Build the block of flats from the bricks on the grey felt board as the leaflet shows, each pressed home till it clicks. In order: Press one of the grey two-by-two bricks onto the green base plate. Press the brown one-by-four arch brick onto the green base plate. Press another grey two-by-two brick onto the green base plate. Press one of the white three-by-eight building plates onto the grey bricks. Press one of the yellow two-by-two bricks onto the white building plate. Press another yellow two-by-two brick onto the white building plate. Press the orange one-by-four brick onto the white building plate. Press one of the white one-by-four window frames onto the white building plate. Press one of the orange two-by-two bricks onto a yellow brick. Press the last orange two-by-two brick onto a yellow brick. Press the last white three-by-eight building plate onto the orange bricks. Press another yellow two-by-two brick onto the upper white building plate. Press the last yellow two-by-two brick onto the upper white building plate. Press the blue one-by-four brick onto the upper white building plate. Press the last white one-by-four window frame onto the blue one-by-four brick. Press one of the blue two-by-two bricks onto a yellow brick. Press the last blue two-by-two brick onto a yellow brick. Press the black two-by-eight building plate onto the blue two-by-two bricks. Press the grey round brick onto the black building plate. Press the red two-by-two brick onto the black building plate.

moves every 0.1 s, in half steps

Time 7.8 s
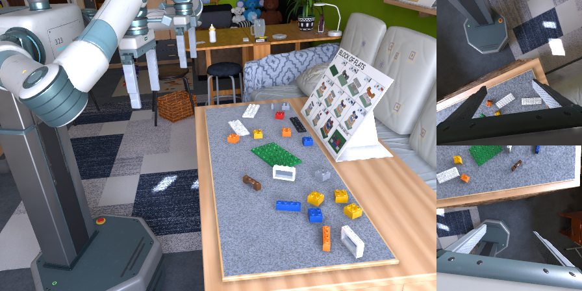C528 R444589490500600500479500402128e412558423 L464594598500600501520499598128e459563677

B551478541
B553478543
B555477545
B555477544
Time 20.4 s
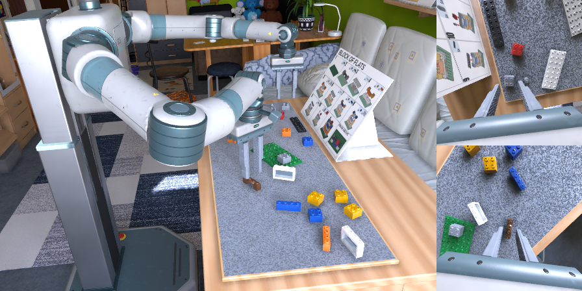C528 R514647475500600500420500439036e475574400 L561644621500600500400500500052e487573662

hold
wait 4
R499498502
hold
hold
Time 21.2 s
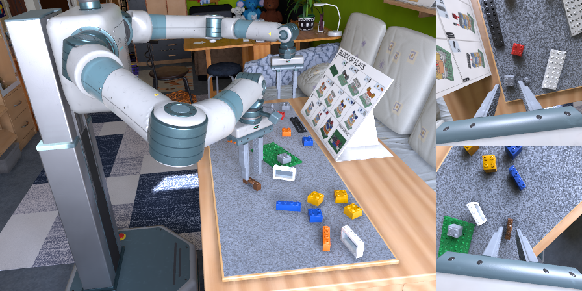C528 R514647476500600500420500440036e475574400 L561644621500600500400500500052e487573662

R499514502
R499530502e505510507
R499540502e505512507
R497534500
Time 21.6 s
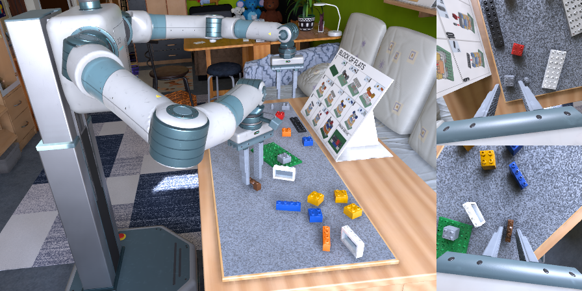C528 R514652476500600500420500440036e476575401 L561644621500600500400500500052e487573662

R497520500
hold
hold
R497500500500498500464
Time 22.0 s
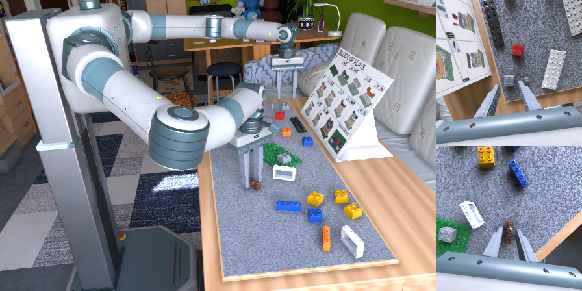C528 R514654476500600500420500440036e476576401 L561644621500600500400500500052e487573662

hold
hold
hold
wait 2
R499476502
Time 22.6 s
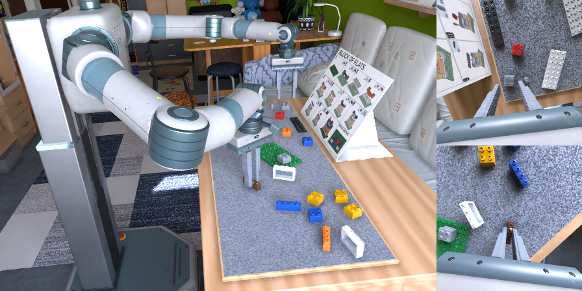C528 R514654476500600500421500439015e476576401 L561644621500600500400500500052e487573662

R502454507500502500500
R516432534500504500500
R533430566500508500500
R551442602500512500500
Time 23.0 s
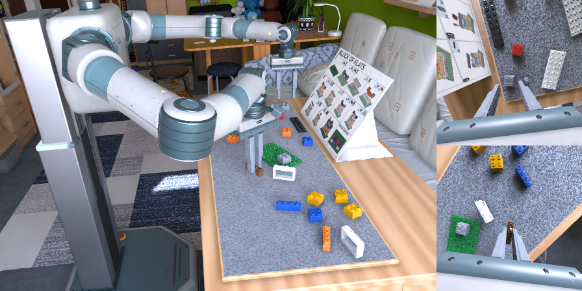C528 R518644482500600500419500441015e480573404 L561644621500600500400500500052e487573662

R562460623500514500500
R565476634500516500500
R565486634500516500500
R558496621500514497500e575506616
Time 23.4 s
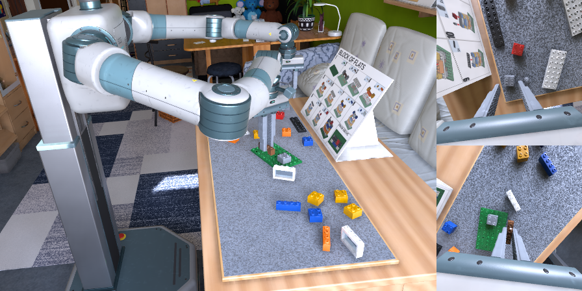C528 R529640505499600500414499449015e497574423 L562645621500600500400500500052e487573662

R550508603500512497500e558508602
R532524568e533514566
R516532537501504498500e517518540
R504528511
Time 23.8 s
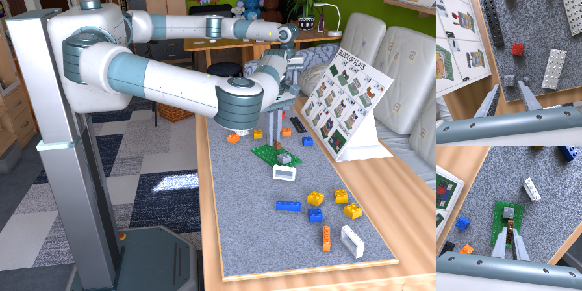C528 R535644516499600500412499453015e504575437 L561645621500600500400500500052e487573662

hold
hold
hold
hold
R498504499 L498510496500514500500
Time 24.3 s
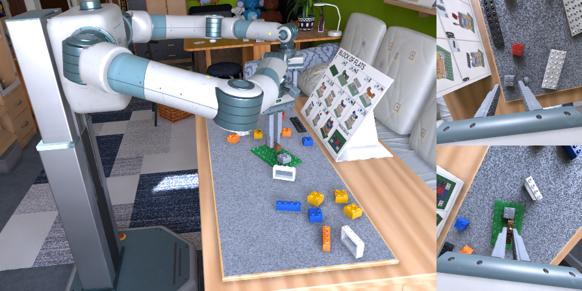C528 R535645516500600500412500453015e504576437 L561645621500600500400500500052e486573662

R498512499 L496522492500528500500
R498522499 L495536491500532500500
R497526500 L495542493500524500500
R498524499 L498538496500514500500
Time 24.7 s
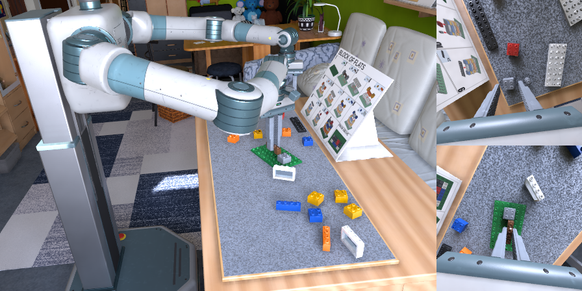C528 R535649516500600500412500453015e504578437 L561650620500600500401500515052e487576661

R498518499 L500530497
R500512497 L498518499
R498508499
R498506499
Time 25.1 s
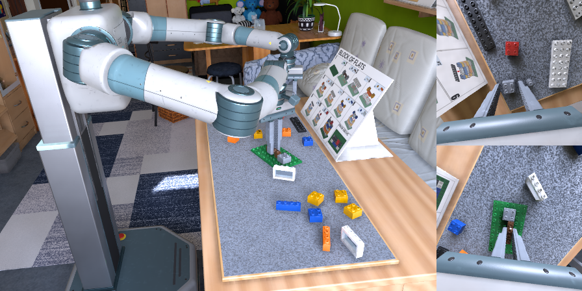C528 R535652516500600500412500453015e504580437 L561654619500600500402500518052e487578660

hold
hold
hold
R497506500 L498498499498500499460
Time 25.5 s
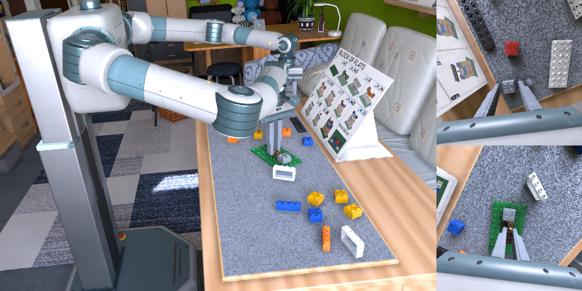C528 R535652516500600500412500453015e503580437 L561654620500600500402500518052e487578660

R497512500 L498498499498500499460
R497516500 L497498500500500500466
R497516500
R497514500 L498498499
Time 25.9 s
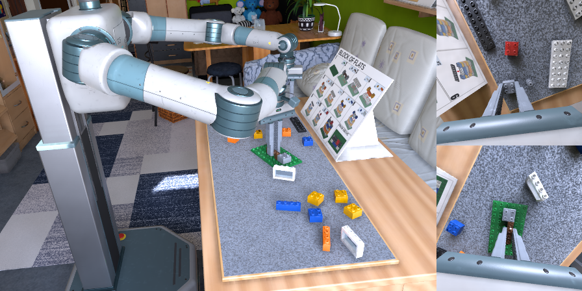C528 R535653516500600500412500453015e503580437 L561654620500600500402500518030e487578660

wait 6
L500498500
hold
hold
R497506500
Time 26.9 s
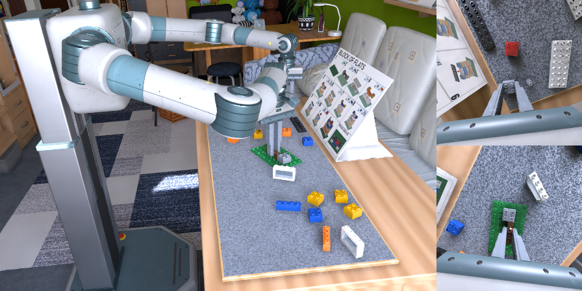C528 R535653516500600500412500453015e503581438 L561654619500600500402500518030e487578660

R497500500
R497498500
R497498500500500500512
hold
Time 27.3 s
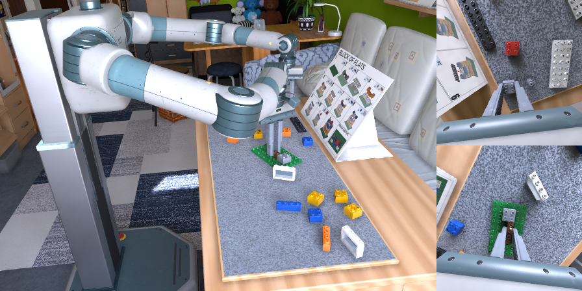C528 R535653516500600500412500453027e503580438 L561654619500600500402500518030e487578660

hold
hold
R498494499 L498494499
R498478499 L498478499
R504456493 L496456492
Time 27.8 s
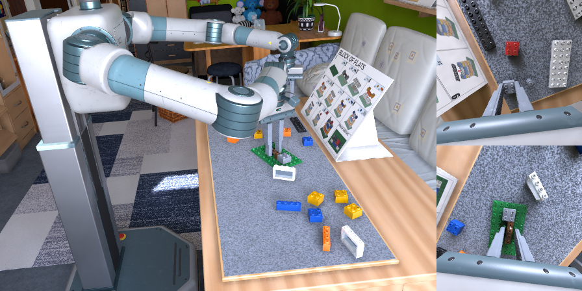C528 R535652516500600500412500453027e504580437 L561653619500600500402500518030e487578660

R521442463 L485438464500494500500
R541442425500502500500 L475432430500488500500
R559458391500504500500 L464444393500482500500
R569478373 L456464371500476500500
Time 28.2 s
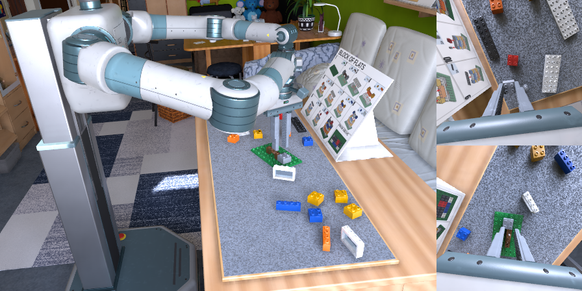C528 R541643506500600500411500454027e501574431 L558643610501600500401501512030e488573659

R574492366500504500500 L451482358499472502500
R575496365500504500525 L451488358499470502500
R574496366498506499500 L451492358499468502500
R574496366 L451492358500466500500
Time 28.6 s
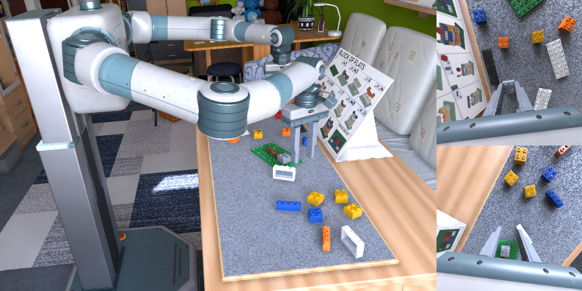C528 R554642483499600500410499456052e496572421 L551641585500600500400500494030e494574649

R574496366500504497500 L449492357500466500500
R574496366500504497500 L451492356500466500500
R574496366498504499500 L449492357499466502500
R573498371498504499500 L449492357497468500500
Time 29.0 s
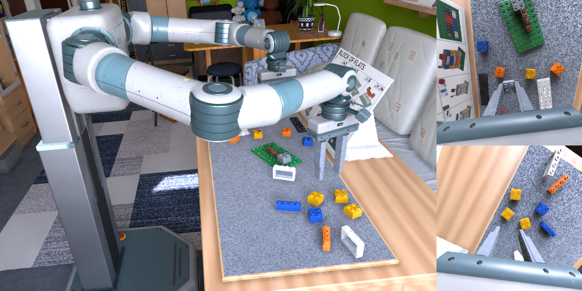C528 R567642459499600501409500458052e493571418 L542639560500600501403500474030e500575634

R567504381498504499500 L450492360497470500500
R557510399 L453494362498472499500
R538522432 L457502376500476500500
R519528464 L462514396500480500500
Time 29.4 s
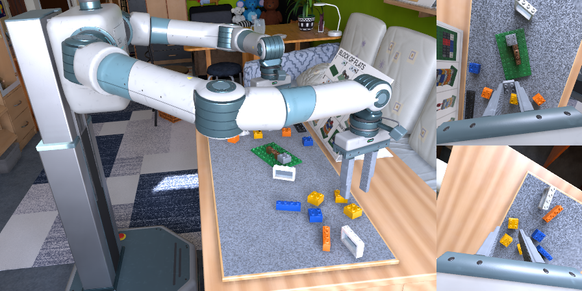C528 R578644441499600501408500460052e495571420 L535639536500600500409500458030e504576615

R506524489 L475528433
L487534466498494499500
L495524491
R497498503 L497512500
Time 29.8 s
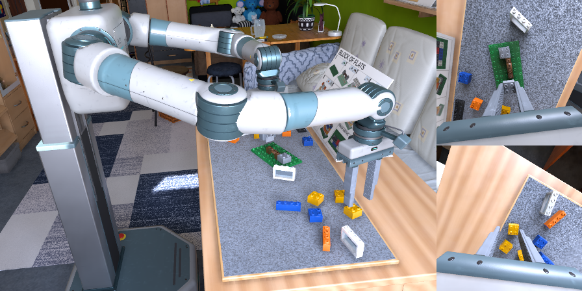C528 R579647439500600500408500460052e496572421 L532644527500600500412500453030e504580608

hold
hold
hold
hold
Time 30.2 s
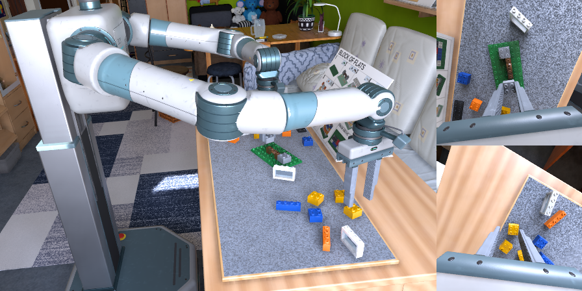C528 R579647439500600500408500460052e496572421 L532645527500600500412500453030e504580608

hold
R496496505 L497498503
R496494505 L496498505
hold
hold
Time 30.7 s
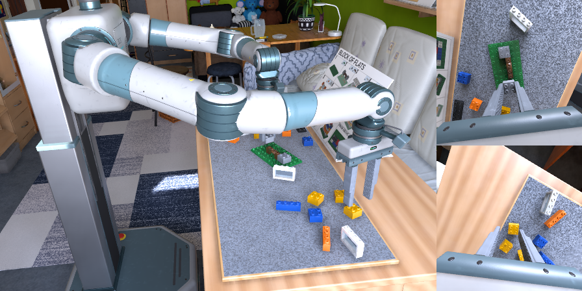C528 R579647439500600500408500460052e496572421 L531645528500600500412500453030e504580608

hold
hold
L497508503500498500500
L496518505
L496528505
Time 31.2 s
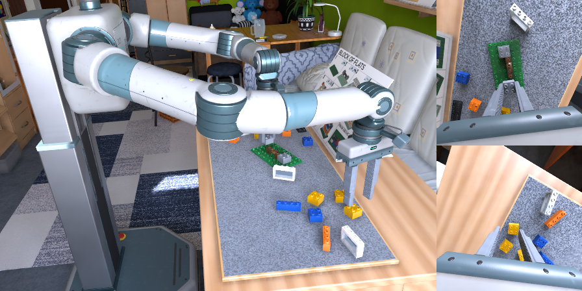C528 R579647439500600500408500460052e496572421 L531647528500600500412500452030e503581608

L497528503
L499524502
L498518499
L498512499
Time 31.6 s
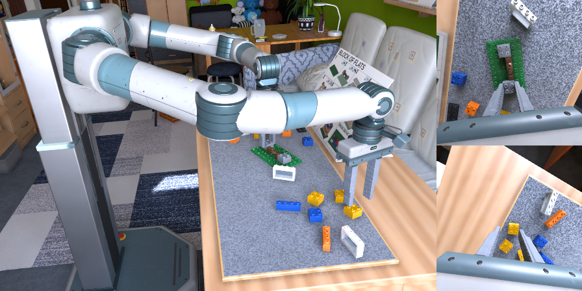C528 R579647439500600500408500460052e496572421 L531651528500600500412500452030e503583608

L497508500
L499504502
L499504502
hold
hold
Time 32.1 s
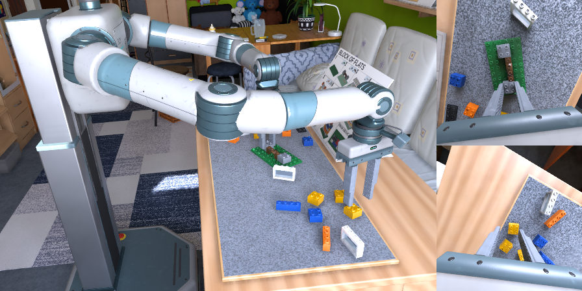C528 R579647439500600500408500460052e496572421 L531652528500600500412500452030e503584608

L499506502
L497512503
L497516503
L497518503
hold
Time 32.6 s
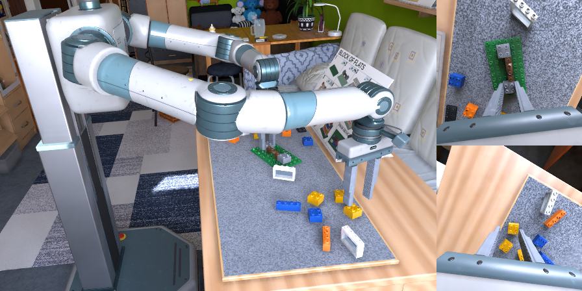C528 R579647439500600500408500460052e496572421 L531653528500600500412500452030e502585608

L497514503
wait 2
L497506503
R499498502 L497498503
hold
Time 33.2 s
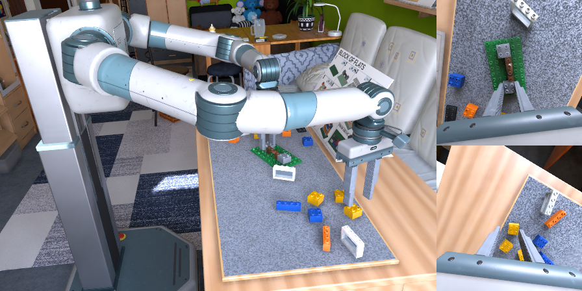C528 R579647439500600500408500460052e496572421 L531653528500600500412500452030e502585608

L497496503500500500513
hold
hold
L497498500
L497496500
